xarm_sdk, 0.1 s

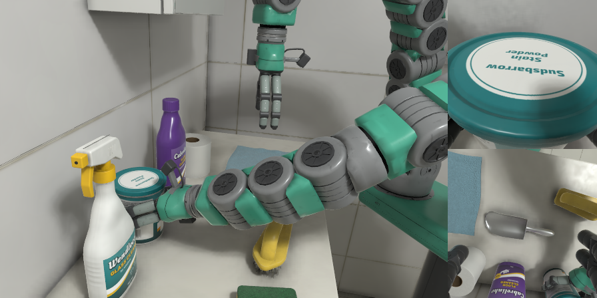R 580 -200 244, 0 0 -100, 34 94 0, 120, tips 0 -69 146, 12 68 146, -12 68 146. L 860 -188 69, 58 -73 -36, -79 -62 0, 89, tips 0 54 145, 12 -52 147, -12 -53 146. Camera 936 410 442, -37 -85 -38, -92 38 5
right.set_servo_cartesian([579.9, -199.9, 244.4, -180.0, 0.1, 160.0])
right.set_gripper_position(812)
right.move_thumb(0.0, -69.3, 145.6)
right.move_index(11.5, 68.3, 146.1)
right.move_middle(-11.5, 68.2, 146.2)
left.set_servo_cartesian([860.2, -188.2, 69.5, 179.8, -68.8, -51.7])
left.set_gripper_position(600)
left.move_thumb(0.0, 54.0, 145.2)
left.move_index(11.5, -51.5, 146.5)
left.move_middle(-11.5, -52.9, 146.0)

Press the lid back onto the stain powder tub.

right.set_servo_cartesian([579.9, -199.8, 244.4, -180.0, 0.1, 160.0])
right.set_gripper_position(811)
right.move_thumb(0.0, -69.2, 145.6)
right.move_index(11.5, 68.7, 146.1)
right.move_middle(-11.5, 69.0, 146.2)
left.set_servo_cartesian([858.9, -186.4, 70.5, 179.7, -68.8, -51.6])
left.set_gripper_position(607)
left.move_thumb(0.0, 55.0, 145.2)
left.move_index(11.5, -52.5, 146.5)
left.move_middle(-11.5, -53.9, 146.0)
